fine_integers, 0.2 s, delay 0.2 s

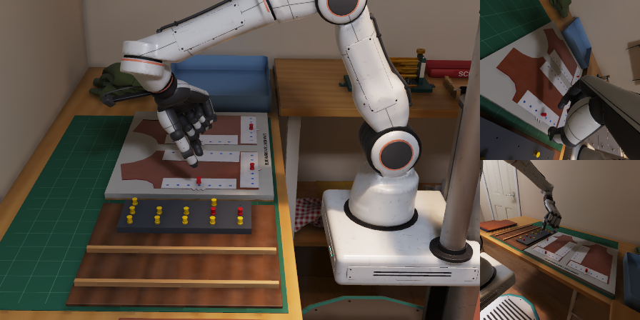R 498 -63 107, -39 16 -91, -11 -99 -13, 32, tips 21 28 177, 21 102 178, 9 61 105, -14 58 93, -30 55 85. Base. Camera 393 1292 785, 0 -89 -46, -100 0 1
49765,-6290,10727,-29305,1211,6025,3239,2116,2819,17672,2148,10239,17833,879,6138,10517,-1429,5754,9335,-3001,5534,8461,0,0,0

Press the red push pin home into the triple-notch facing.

49440,-5757,10731,-29640,935,4968,1016,2119,4508,17679,2152,8838,17844,873,6146,10537,-1423,5760,9342,-2951,5534,8451,-7,0,0
